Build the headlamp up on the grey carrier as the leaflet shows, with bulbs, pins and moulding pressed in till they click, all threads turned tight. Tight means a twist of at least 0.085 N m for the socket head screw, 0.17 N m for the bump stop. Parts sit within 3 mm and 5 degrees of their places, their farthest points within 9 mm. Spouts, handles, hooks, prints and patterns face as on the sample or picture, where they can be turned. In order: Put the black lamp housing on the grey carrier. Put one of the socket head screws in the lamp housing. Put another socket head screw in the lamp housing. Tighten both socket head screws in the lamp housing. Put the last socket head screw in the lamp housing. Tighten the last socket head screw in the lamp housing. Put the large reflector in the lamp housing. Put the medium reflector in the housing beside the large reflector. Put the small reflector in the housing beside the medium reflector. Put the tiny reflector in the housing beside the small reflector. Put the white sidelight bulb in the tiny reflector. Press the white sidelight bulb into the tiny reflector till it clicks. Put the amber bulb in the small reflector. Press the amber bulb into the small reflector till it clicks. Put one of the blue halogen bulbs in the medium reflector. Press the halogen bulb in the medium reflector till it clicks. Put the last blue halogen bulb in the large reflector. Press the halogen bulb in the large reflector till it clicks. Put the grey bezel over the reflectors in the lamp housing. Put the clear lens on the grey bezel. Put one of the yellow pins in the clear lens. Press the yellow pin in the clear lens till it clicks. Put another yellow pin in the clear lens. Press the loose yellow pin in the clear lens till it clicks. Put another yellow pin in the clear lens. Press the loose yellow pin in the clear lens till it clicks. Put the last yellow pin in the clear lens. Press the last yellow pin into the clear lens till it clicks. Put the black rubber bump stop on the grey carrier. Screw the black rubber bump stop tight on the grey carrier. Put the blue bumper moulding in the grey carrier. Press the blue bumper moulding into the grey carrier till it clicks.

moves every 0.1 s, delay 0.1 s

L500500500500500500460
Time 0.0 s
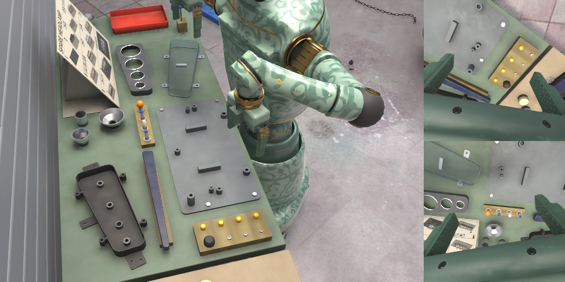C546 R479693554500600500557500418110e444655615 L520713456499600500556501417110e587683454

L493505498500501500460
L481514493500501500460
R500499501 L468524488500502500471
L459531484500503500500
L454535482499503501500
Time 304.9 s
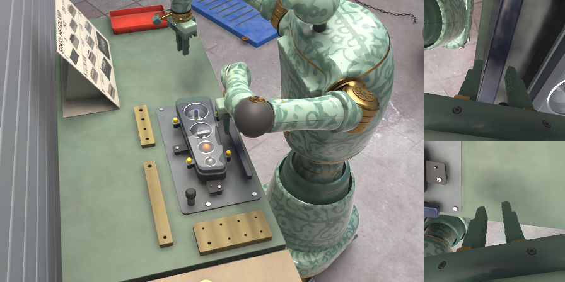C546 R474733580500600500440500580022e503694644 L515761512500600499403500475033e522683445

L500499500
hold
L500499500499500500467
hold
L501500500500500500500
hold
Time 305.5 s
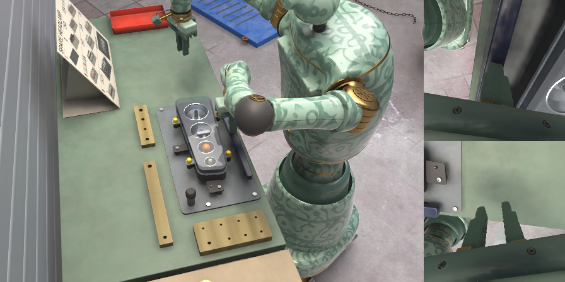C546 R474733580500600500440500580022e503694644 L515761512500600499403500475000e522683445

hold
L500502500
L500503500
L500503500
L501501500
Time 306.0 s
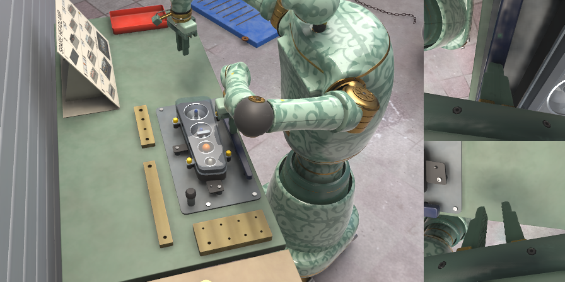C546 R474733580500600500440500580022e503694644 L515762512500600499403500475000e522683445

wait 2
L501505500
L501509500
L501513500
L501516500
hold
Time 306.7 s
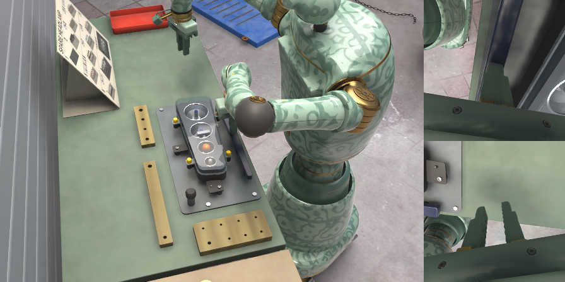C546 R474733580500600500440500580022e503694644 L515762512500600499403499475000e522683445

hold
L500509500
L500503500
L500501500
hold
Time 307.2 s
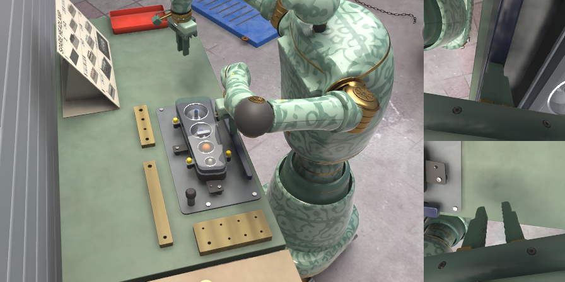C546 R474733580500600500440500580022e503694644 L515762512501600499403500475000e522683445

hold
hold
L500486500500500500540
L500470500500500500540
L500452499500500500535
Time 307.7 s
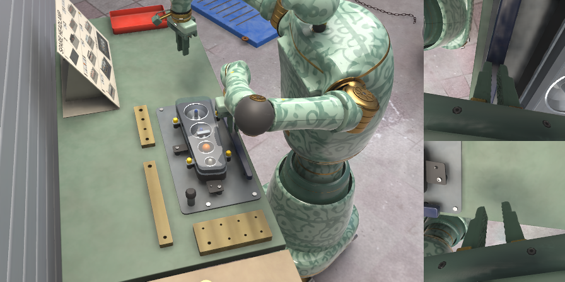C546 R474733580500600500440500580022e503694644 L515756512500600499403500475040e524679445

L501443496
L505443482
L510453466
L514471450
L516488441
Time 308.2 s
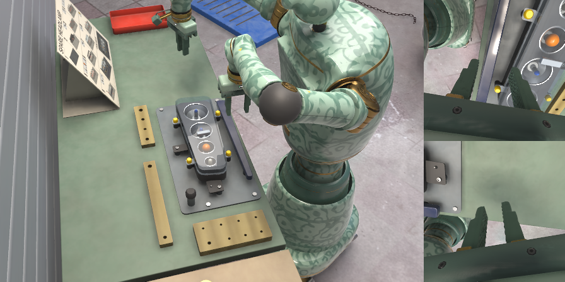C546 R474733580500600500440500580022e503694644 L518733503500600500403500476045e535666437

L517499437
L517503438
L514508451
L511512466
L506509483
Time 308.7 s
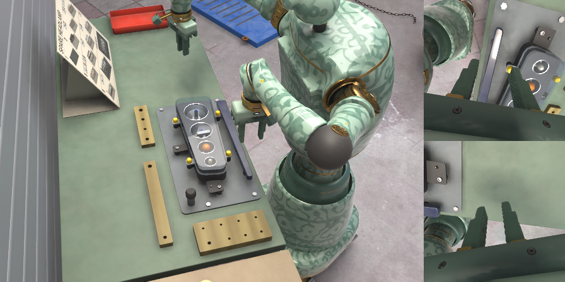C546 R474733579500600500440500580022e503694644 L527734473500600500403500476045e560675410

hold
hold
hold
hold
L500500500
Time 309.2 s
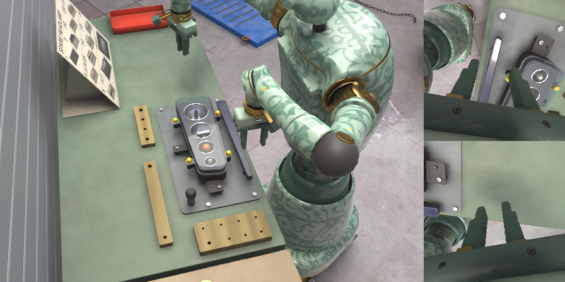C546 R474733580500600500440500580022e503694644 L527735472501600499403500476045e561676409

hold
hold
hold
hold
hold
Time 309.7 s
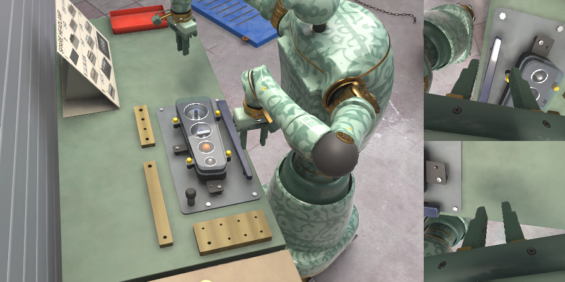C546 R474733580500600500440500580022e503694644 L527735472501600499403500476045e561676409

done
